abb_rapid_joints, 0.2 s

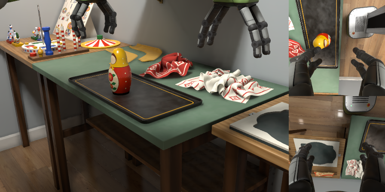R joints 21 -13 79 46 121 147 9, 478 -351 236, 0 0 -100, 0 100 0, 126, tips 18 -74 147, 18 74 147, -18 74 147, -18 -74 147. L joints -14 -29 74 74 105 165 113, 420 111 228, 1 -1 -100, -99 11 -1, 82, tips 18 49 147, 18 -49 147, -18 -49 147, -18 49 147. Torso joints 798. Camera -162 -755 399, 63 69 -36, 73 -68 -3
T_ROB_R: MoveAbsJ [21.1,-13.2,79.4,46.1,120.6,147.1,9.5], vmax, fine, tool0;
T_ROB_R: g_MoveTo 126.1;
T_ROB_R: Set_thumb [18.4,-73.8,146.7];
T_ROB_R: Set_index [18.4,73.7,146.7];
T_ROB_R: Set_middle [-18.4,73.7,146.7];
T_ROB_R: Set_ring [-18.4,-73.7,146.7];
T_ROB_L: MoveAbsJ [-14.0,-29.1,73.9,74.1,105.2,164.8,112.6], vmax, fine, tool0;
T_ROB_L: g_MoveTo 81.8;
T_ROB_L: Set_thumb [18.4,48.9,146.8];
T_ROB_L: Set_index [18.4,-48.9,146.5];
T_ROB_L: Set_middle [-18.4,-49.4,146.5];
T_ROB_L: Set_ring [-18.4,49.0,146.8];
Set_torso [798.3];

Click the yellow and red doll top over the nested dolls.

T_ROB_R: MoveAbsJ [21.1,-12.9,79.1,46.0,120.7,146.9,9.7], vmax, fine, tool0;
T_ROB_L: MoveAbsJ [-14.0,-32.4,78.6,72.1,104.9,165.0,112.3], vmax, fine, tool0;
T_ROB_L: g_MoveTo 81.7;
T_ROB_L: Set_thumb [18.9,49.0,146.9];
T_ROB_L: Set_index [18.4,-49.3,146.8];
T_ROB_L: Set_middle [-18.4,-49.4,146.8];
T_ROB_L: Set_ring [-18.4,48.8,146.5];
